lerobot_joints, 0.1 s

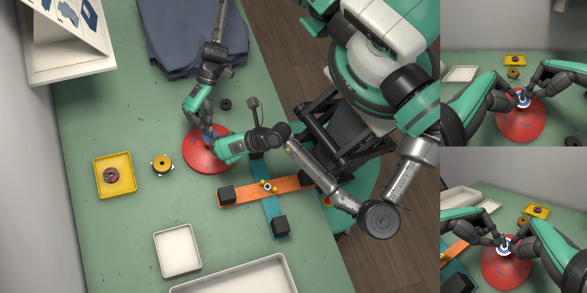R joints 96 72 -94 121 70 -35 70, 519 -132 105, 0 60 -80, 100 1 1, 0, tips 15 42 124, 17 50 125, 6 45 63, -10 43 56, -22 42 51. L joints 73 30 -70 112 37 -64 92, 516 -90 106, 1 -60 -80, -100 0 -1, 0, tips 16 -41 124, 17 -50 125, 6 -45 63, -10 -43 56, -22 -42 51. Torso joints 189. Camera 879 400 1369, -26 -33 -91, -84 54 5
{"right_j1.pos": 96.3, "right_j2.pos": 72.0, "right_j3.pos": -93.8, "right_j4.pos": 121.1, "right_j5.pos": 69.5, "right_j6.pos": -34.7, "right_j7.pos": 70.0, "right_grip.pos": 0, "right_thumb_x.pos": 15.3, "right_thumb_y.pos": 41.7, "right_thumb_z.pos": 123.7, "right_index_x.pos": 16.8, "right_index_y.pos": 49.9, "right_index_z.pos": 125.2, "right_middle_x.pos": 6.4, "right_middle_y.pos": 44.8, "right_middle_z.pos": 62.9, "right_ring_x.pos": -9.8, "right_ring_y.pos": 42.8, "right_ring_z.pos": 55.8, "right_little_x.pos": -21.5, "right_little_y.pos": 41.9, "right_little_z.pos": 50.9, "left_j1.pos": 72.8, "left_j2.pos": 29.8, "left_j3.pos": -69.6, "left_j4.pos": 112.2, "left_j5.pos": 37.4, "left_j6.pos": -63.6, "left_j7.pos": 92.1, "left_grip.pos": 0, "left_thumb_x.pos": 16.1, "left_thumb_y.pos": -41.5, "left_thumb_z.pos": 123.8, "left_index_x.pos": 17.3, "left_index_y.pos": -49.8, "left_index_z.pos": 125.1, "left_middle_x.pos": 6.4, "left_middle_y.pos": -44.9, "left_middle_z.pos": 62.9, "left_ring_x.pos": -10.4, "left_ring_y.pos": -42.9, "left_ring_z.pos": 55.9, "left_little_x.pos": -22.1, "left_little_y.pos": -41.5, "left_little_z.pos": 50.7, "t1.pos": 189.2}

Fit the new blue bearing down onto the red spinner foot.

{"right_j1.pos": 95.1, "right_j2.pos": 71.2, "right_j3.pos": -94.4, "right_j4.pos": 120.3, "right_j5.pos": 68.0, "right_j6.pos": -33.8, "right_j7.pos": 70.6, "right_grip.pos": 0, "right_thumb_x.pos": 18.5, "right_thumb_y.pos": 67.5, "right_thumb_z.pos": 111.3, "right_index_x.pos": 22.9, "right_index_y.pos": 23.3, "right_index_z.pos": 110.9, "right_middle_x.pos": 6.4, "right_middle_y.pos": 44.8, "right_middle_z.pos": 63.2, "right_ring_x.pos": -10.1, "right_ring_y.pos": 42.7, "right_ring_z.pos": 55.9, "right_little_x.pos": -21.5, "right_little_y.pos": 41.9, "right_little_z.pos": 51.2, "left_j1.pos": 71.9, "left_j2.pos": 29.5, "left_j3.pos": -70.4, "left_j4.pos": 111.0, "left_j5.pos": 36.5, "left_j6.pos": -62.7, "left_j7.pos": 91.9, "left_grip.pos": 0, "left_thumb_x.pos": 18.0, "left_thumb_y.pos": -67.8, "left_thumb_z.pos": 111.5, "left_index_x.pos": 22.3, "left_index_y.pos": -23.8, "left_index_z.pos": 111.4, "left_middle_x.pos": 6.4, "left_middle_y.pos": -44.9, "left_middle_z.pos": 63.2, "left_ring_x.pos": -10.6, "left_ring_y.pos": -43.1, "left_ring_z.pos": 56.0, "left_little_x.pos": -21.7, "left_little_y.pos": -41.7, "left_little_z.pos": 51.2, "t1.pos": 188.4}
